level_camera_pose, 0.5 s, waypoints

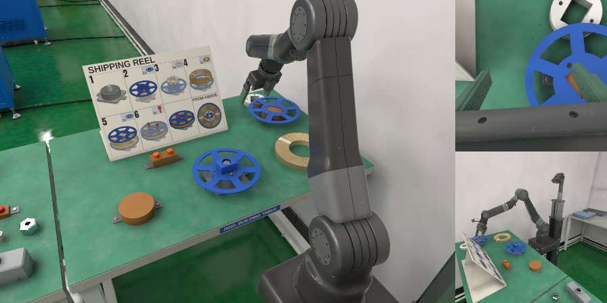R 109 559 1045, -23 91 35, 84 1 55, 104. Base. Camera 1464, 1 62 79, 100 -2 0
R527640511477591535584501555104 B500500500

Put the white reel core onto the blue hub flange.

R533648537475590535583501556110
